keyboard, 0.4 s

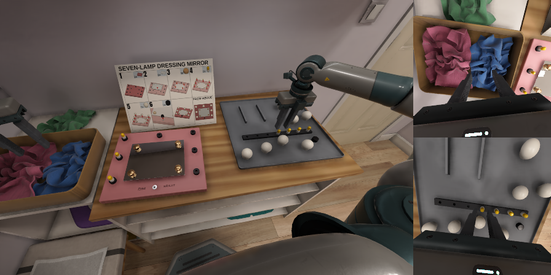R 338 504 505, 0 100 0, 99 0 13, 29. L -570 416 314, 0 100 0, 90 0 43, 60. Base. Head -19 49. Camera 572, 0 76 65, 100 0 0

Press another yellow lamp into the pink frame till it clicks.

R> a1 f31
